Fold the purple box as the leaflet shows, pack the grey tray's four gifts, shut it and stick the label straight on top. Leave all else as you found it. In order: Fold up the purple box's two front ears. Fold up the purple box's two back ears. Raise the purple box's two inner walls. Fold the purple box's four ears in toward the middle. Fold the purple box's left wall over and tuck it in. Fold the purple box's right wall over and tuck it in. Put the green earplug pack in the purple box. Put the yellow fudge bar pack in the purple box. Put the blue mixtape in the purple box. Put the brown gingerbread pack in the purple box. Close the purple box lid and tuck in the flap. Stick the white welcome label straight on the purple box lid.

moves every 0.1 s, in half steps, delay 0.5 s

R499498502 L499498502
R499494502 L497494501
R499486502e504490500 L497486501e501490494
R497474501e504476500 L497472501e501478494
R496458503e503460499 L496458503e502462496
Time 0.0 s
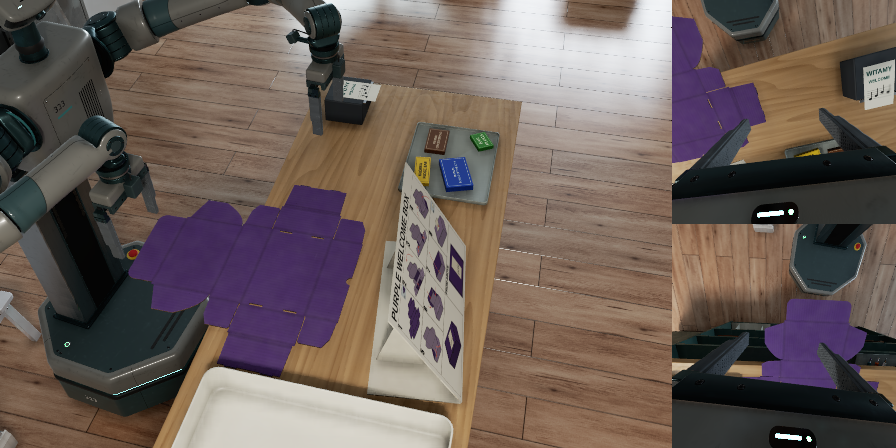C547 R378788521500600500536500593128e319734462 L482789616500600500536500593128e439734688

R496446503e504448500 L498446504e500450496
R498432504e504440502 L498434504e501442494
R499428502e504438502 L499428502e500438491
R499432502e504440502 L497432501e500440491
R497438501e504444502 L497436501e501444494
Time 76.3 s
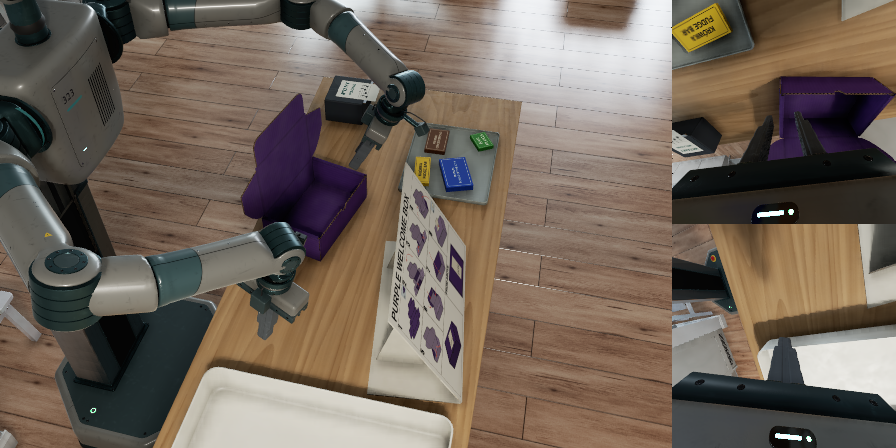C547 R451794457479598504580519443000e391704418 L499801589460591514473503404040e467721639

L518482483500452487500
L517484484500452487500
L517484484500452487500
L517484484500452487500
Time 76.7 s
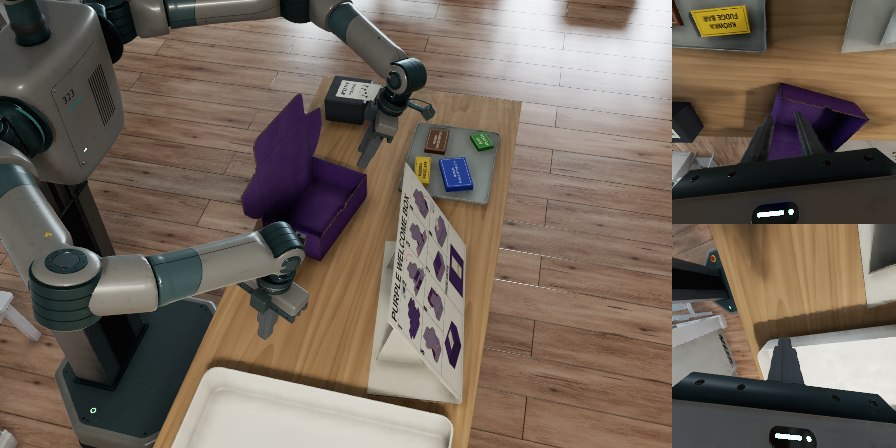C547 R451794457480598504580519443000e391704418 L502798586464593504500505400040e467718643

Re505504503 L517484484500452487500e497484510
L519482485502452488500
L518484487502452488500
L518484487501454485500
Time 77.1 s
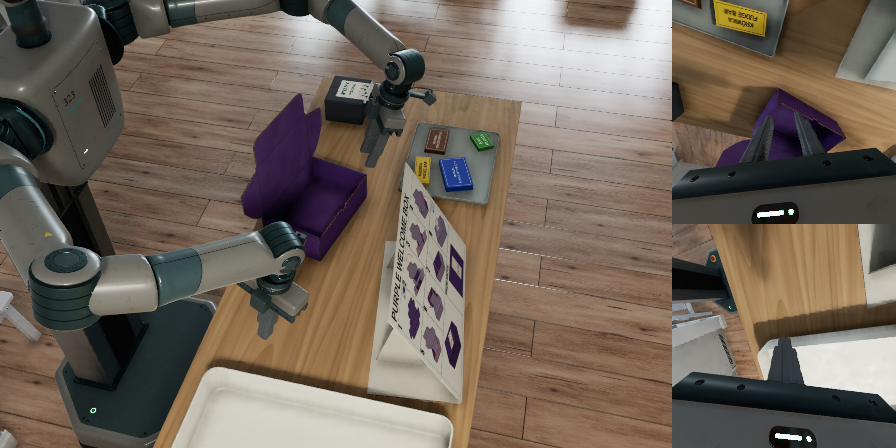C547 R451794457479598504580519443000e391704419 L506796583471596497527505404040e466716646

L516486488500460487500
hold
hold
L500496500
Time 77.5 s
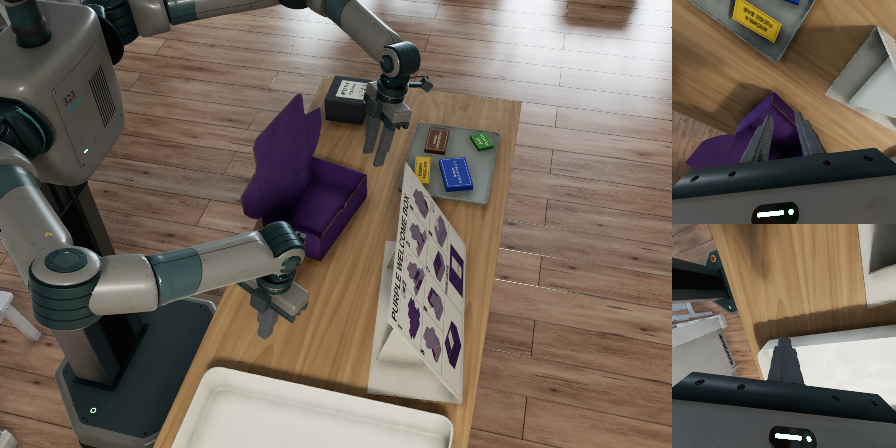C547 R451794457480598504580519443000e391704419 L509794581480598491552503414040e465713649

hold
hold
hold
B500505498
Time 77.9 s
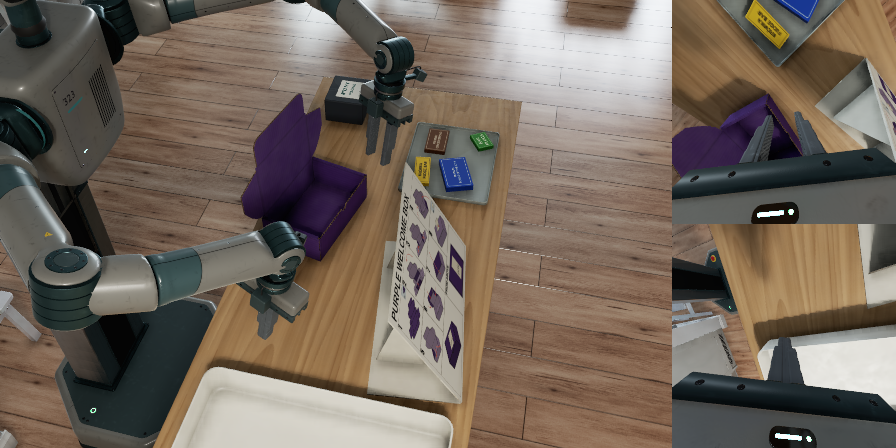C547 R451794457480598504580519443000e391704419 L511792579487599489566500425040e465711651

B499515493
B499526488
B499535483
B499544480
B498552476
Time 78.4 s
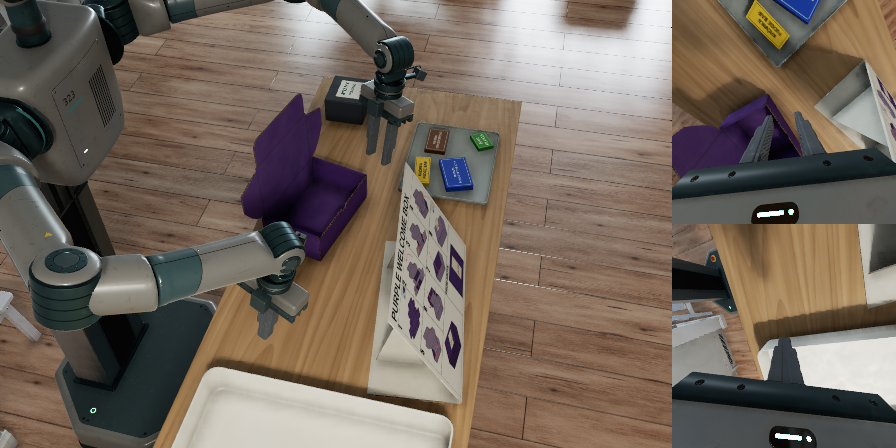C547 R451794457480598504580519443000e391704419 L511792579487599489566500425040e465711652

B498559472
B498564470
B499567469
B499568468
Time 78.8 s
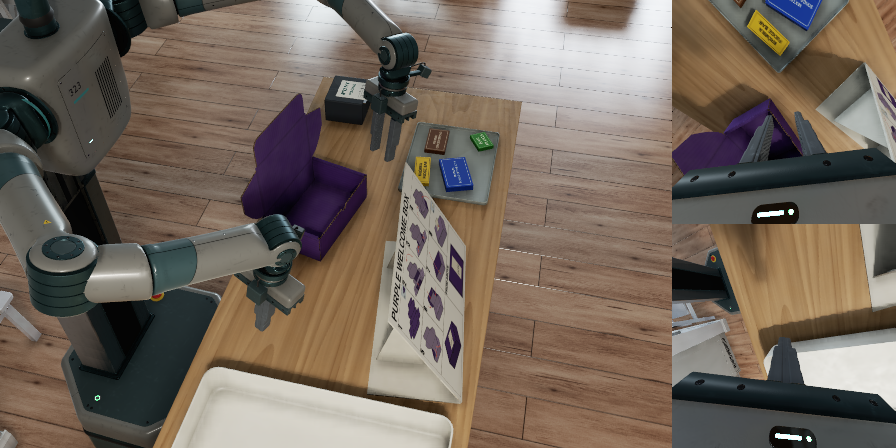C547 R449794465480598505577519439000e387704430 L515792584487599489562500422040e472711659

B499568468
B498566469
B499563470
B499558472
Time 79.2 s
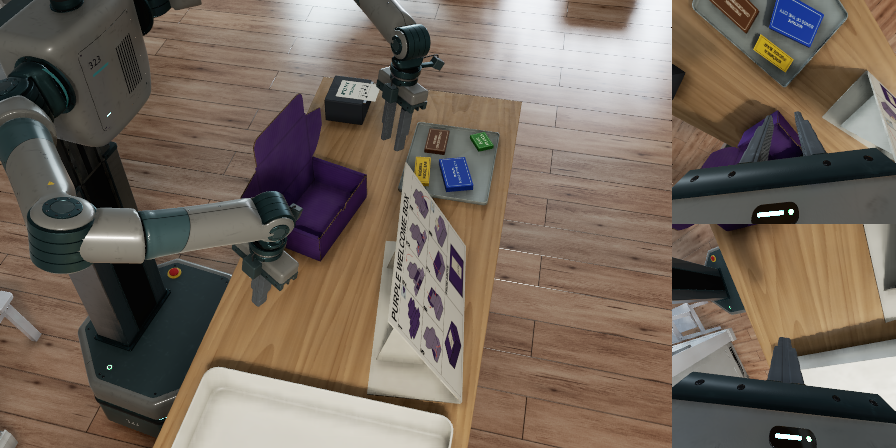C547 R446794481480598507571519432000e382704452 L522792594486599490555500416040e486711672

B499552476
B498544480
B499534484
B499524488
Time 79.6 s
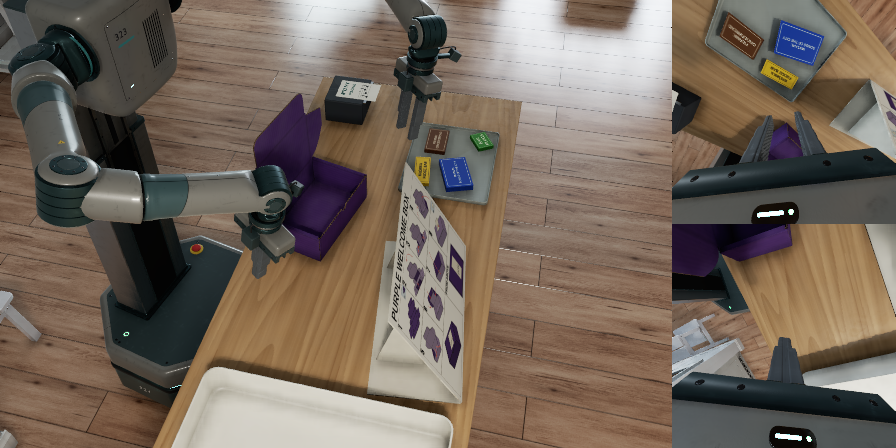C547 R446794499481598508565519426000e378704475 L532792604485598492547500412040e503711684

B499514493
hold
hold
hold
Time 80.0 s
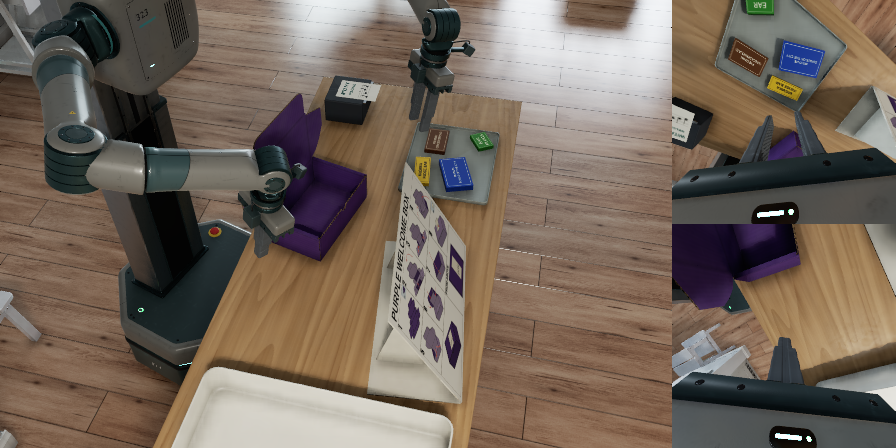C547 R446793511481598509560519422000e377704491 L539792610484598492541499409040e515711692

hold
hold
hold
hold
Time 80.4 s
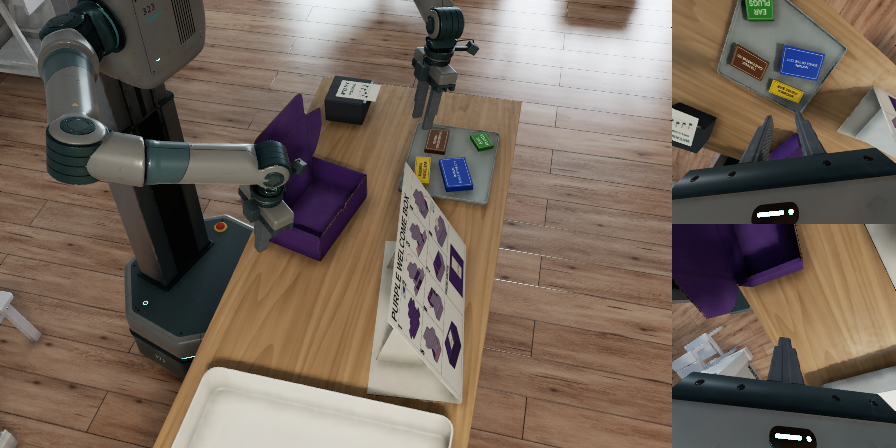C547 R445794512482598510559519421000e376704493 L539792610484598493540500408040e517711693

hold
hold
L516504509500484500518
L533510518503468499500
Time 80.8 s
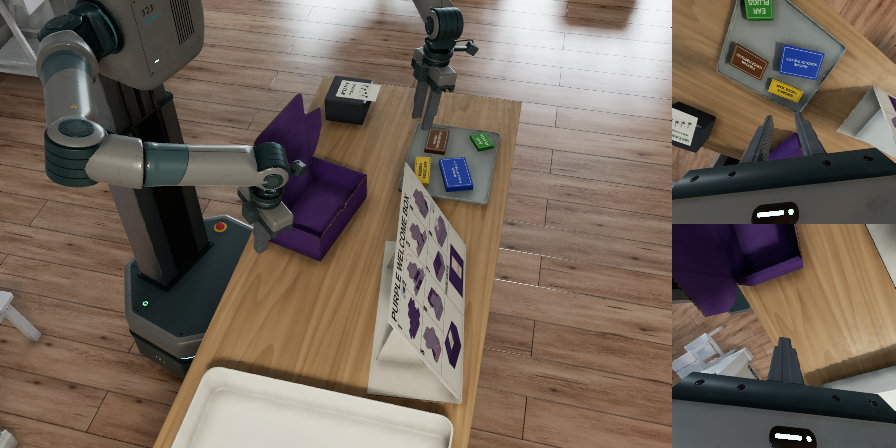C547 R446794512482598510559519421000e376704493 L539792610484598493540500408040e517711693

L548514526503456499500
L551516528503450499500
L554516527504450497500
L554514527504448497500
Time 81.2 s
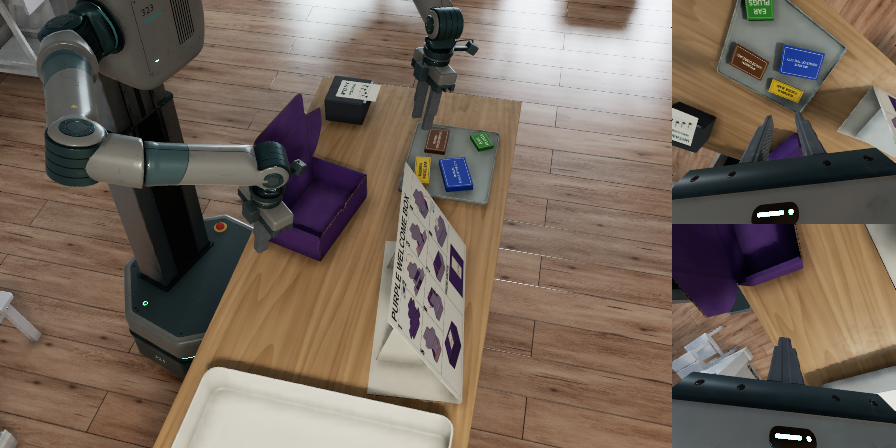C547 R445794512482598510559519421000e376704494 L540792610484599493541500409042e517712693

L554514527504448497500e501508494
L554514527502448496500e501502494
L554514527502450496500
L556514528502450496500
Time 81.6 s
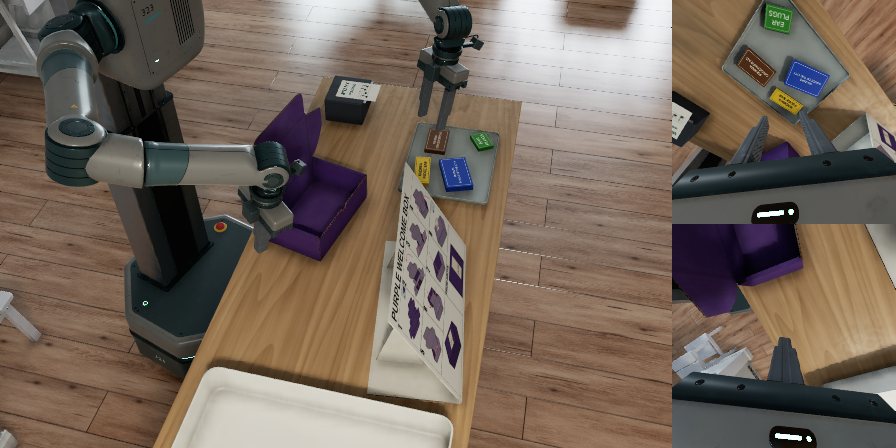C547 R446794512482598510559519421000e376704493 L548795614487599491563501423058e517713695

L556514528503450499500
L556516528503448499500
L554516527504448497500
L554516527504448497500
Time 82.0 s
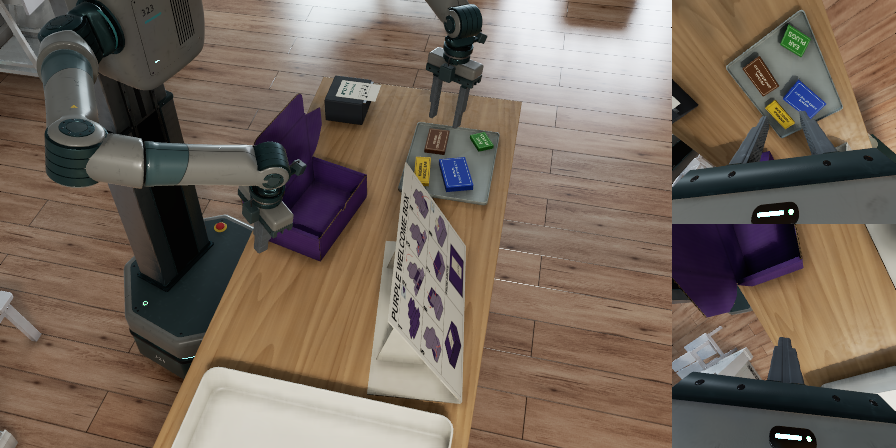C547 R445794512482598510559519421000e376705494 L557798618491599489583501444058e517714696

L553514529504450497500
L555516529504450497500
L553516529504450497500e497514467
L553516529504448497500
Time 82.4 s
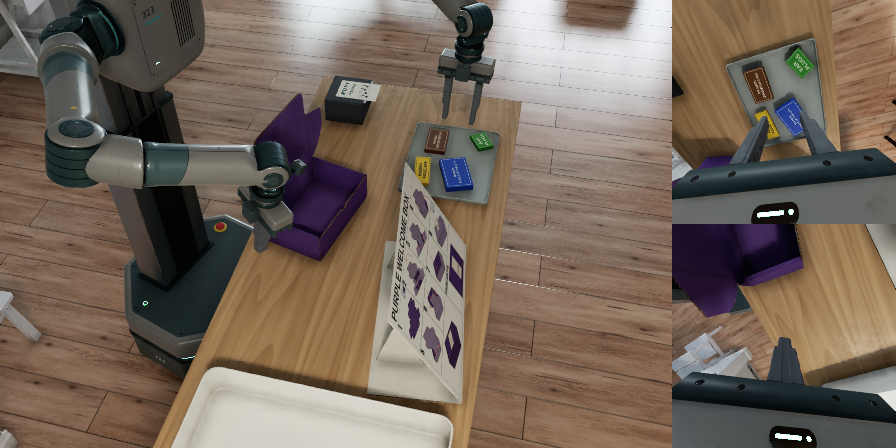C547 R446794512482598510559519421000e376705494 L566800622495599489595502470058e517716695

L555514529504448497500
L550516529504452497500
L535510519502466496500
L518504512501480498500
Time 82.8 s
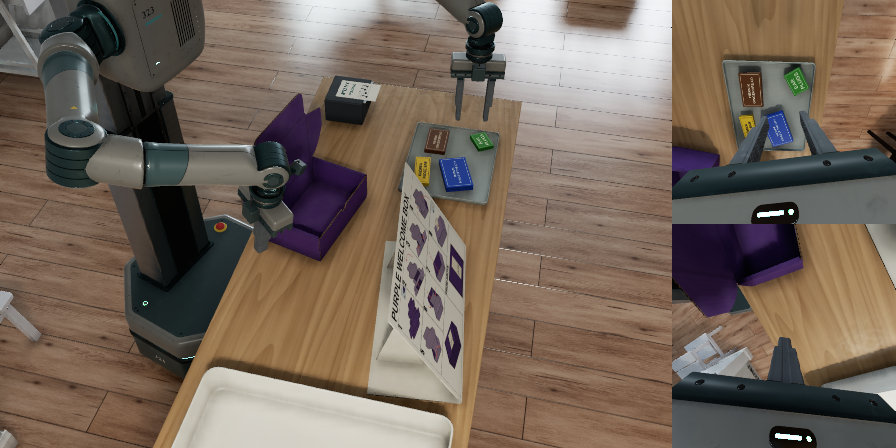C547 R445794512482598510559519421000e376704493 L576803627498599490600501498058e517718693

hold
hold
hold
hold
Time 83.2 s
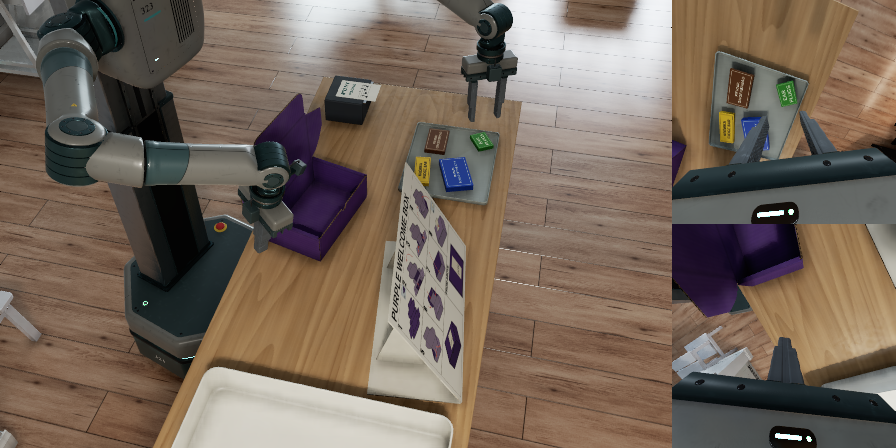C547 R446794512482598510559519421000e376703493 L584806631502600491597501524058e516720688

L494534519500500500497
L493572535500498500497
L491608543
L493616535e491566491
L497602523e489566478
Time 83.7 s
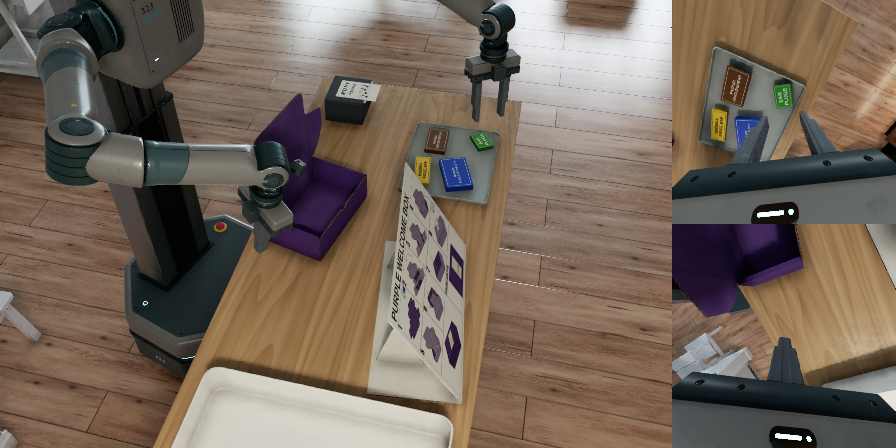C547 R445794512482598510559519421000e376703493 L585806631502600492596500528058e516721688

L496578512499498497500e493552471
L495548504e494536477
Le497520480
hold
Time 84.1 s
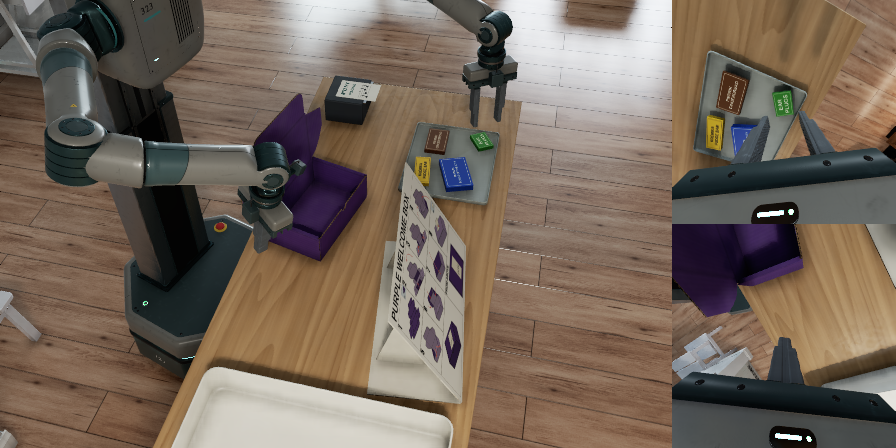C547 R445794512482598510559519421000e376704493 L584818636502600492596500529055e516728690

L497498501500500500500
hold
hold
hold
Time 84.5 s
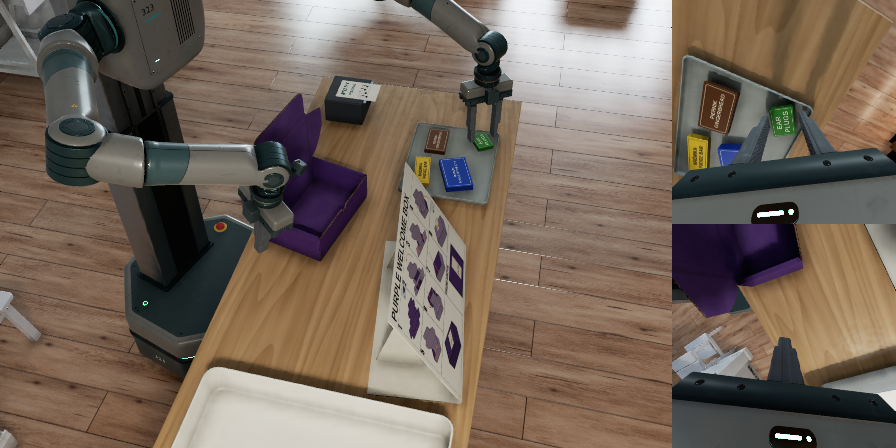C547 R446794512482598510559519421000e376704493 L584831638503600492596500529055e515734688

L496496503
L496496503500500500460
L496496503500500500460
L496496503500500500460
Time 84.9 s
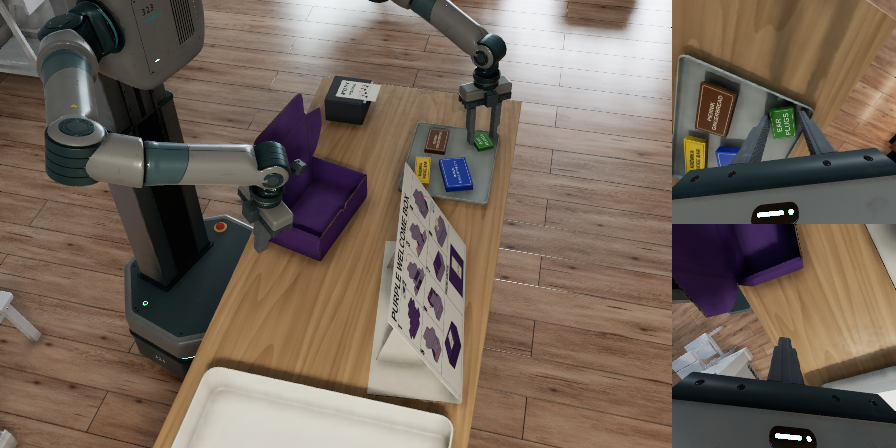C547 R446794512482598510559519421000e376704493 L584831637502600492596500529055e515734687

L496498503500500500490
L496498503501500498490
L496498503501500498490
hold
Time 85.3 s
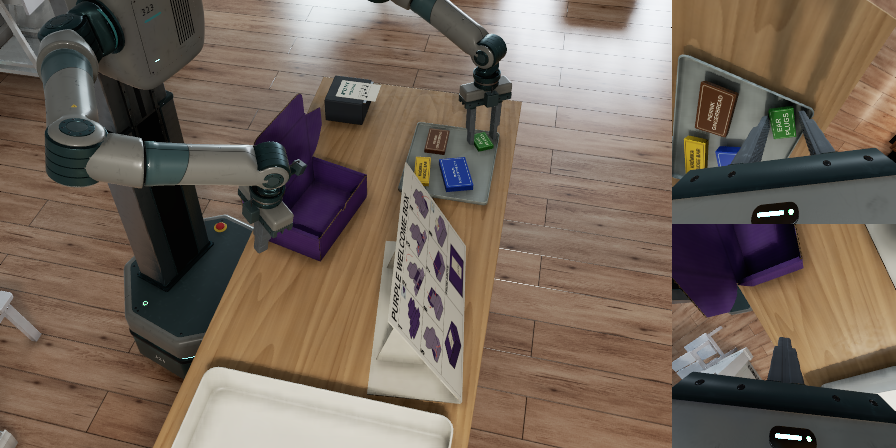C547 R446794512482598510559519421000e376704493 L584831638502600492596500529043e515734687

L496498503500500500500
hold
hold
hold
hold
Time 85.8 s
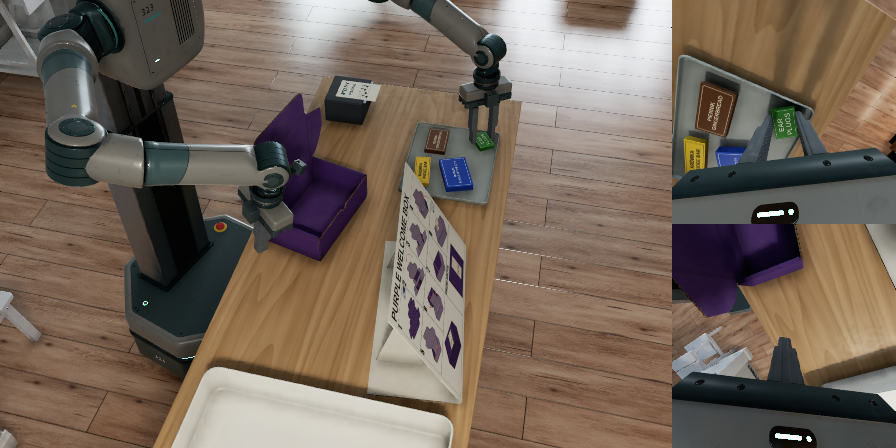C547 R445794512482598510559519421000e376704493 L584831638503600492596500529042e515734688

L487454495500506500500
L474416488500514500500
L457396479500528500500
L440404472500538500500
L428420466499546502500
L425432462499548502500
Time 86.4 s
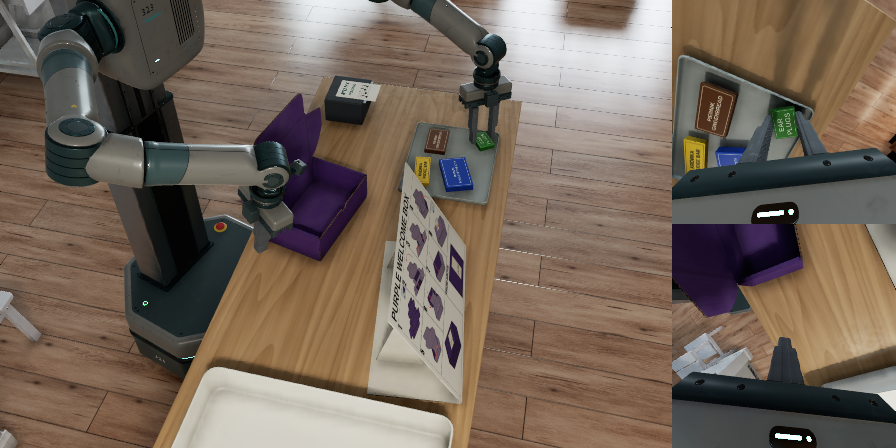C547 R446794512482598510559519421000e376704493 L584831638503600492596500529042e515734688

Re508504502 L424444464501550503500e501462510
L422452463502550501500e503466504
L422460463500550500500e502472496
L422468463499550502500
